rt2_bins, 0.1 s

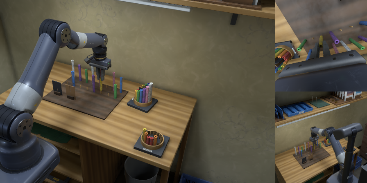R 649 -21 118, 0 0 -100, 4 100 0, 14. Base. Camera -399 -630 831, 78 29 -55, 38 -93 5

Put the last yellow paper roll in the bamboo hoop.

0 120 114 129 128 128 128 229 128 128 128
